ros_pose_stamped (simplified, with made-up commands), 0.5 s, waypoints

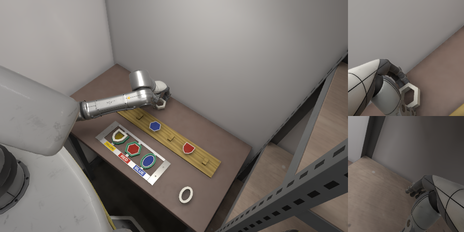R 579 -455 219, 0 0 -100, 100 0 0, 104, tips 9 -10 133, 25 112 135, 7 113 135, -11 113 131. L 616 287 37, 0 0 -100, -100 -6 0, 52, tips 13 -16 134, 25 -84 135, 7 -84 135, -11 -44 70. Camera 117 -184 869, 48 36 -80, 70 -70 10
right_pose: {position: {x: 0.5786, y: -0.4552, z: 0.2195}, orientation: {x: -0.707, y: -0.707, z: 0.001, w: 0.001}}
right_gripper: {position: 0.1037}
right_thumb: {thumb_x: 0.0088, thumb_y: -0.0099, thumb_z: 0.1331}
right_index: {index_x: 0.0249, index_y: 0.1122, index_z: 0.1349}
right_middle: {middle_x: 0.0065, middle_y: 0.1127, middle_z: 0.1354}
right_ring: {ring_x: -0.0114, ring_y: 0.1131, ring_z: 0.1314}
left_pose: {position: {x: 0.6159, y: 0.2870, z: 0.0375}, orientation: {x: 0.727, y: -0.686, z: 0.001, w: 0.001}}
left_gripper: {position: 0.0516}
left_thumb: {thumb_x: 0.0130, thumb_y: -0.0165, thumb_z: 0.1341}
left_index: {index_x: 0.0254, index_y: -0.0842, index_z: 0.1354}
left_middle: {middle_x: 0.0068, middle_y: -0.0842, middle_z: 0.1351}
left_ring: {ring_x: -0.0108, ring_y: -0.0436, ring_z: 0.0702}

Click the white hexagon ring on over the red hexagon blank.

right_pose: {position: {x: 0.5785, y: -0.4551, z: 0.2195}, orientation: {x: -0.707, y: -0.707, z: 0.001, w: 0.001}}
left_pose: {position: {x: 0.5381, y: 0.2518, z: 0.0675}, orientation: {x: 0.727, y: -0.686, z: 0.000, w: 0.001}}
left_gripper: {position: 0.0352}
left_thumb: {thumb_x: 0.0141, thumb_y: -0.0363, thumb_z: 0.1310}
left_index: {index_x: 0.0244, index_y: -0.0734, index_z: 0.1344}
left_middle: {middle_x: 0.0068, middle_y: -0.0734, middle_z: 0.1330}
left_ring: {ring_x: -0.0108, ring_y: -0.0441, ring_z: 0.0642}
